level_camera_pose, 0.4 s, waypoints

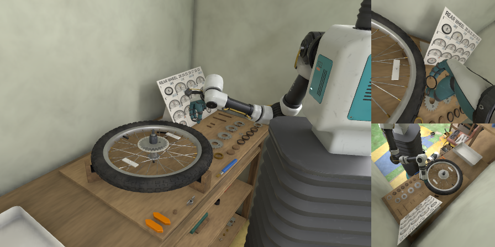R 70 524 1094, -1 100 1, -39 -1 92, 35, tips 15 22 124, 24 72 125, 6 73 125, -10 42 56, -22 42 51. Base. Camera 1477, 2 45 89, 100 -4 0
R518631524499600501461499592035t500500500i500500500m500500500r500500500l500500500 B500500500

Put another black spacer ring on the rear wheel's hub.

R517631524500600501461499592021t501517496i499492499m500491497 B504499617
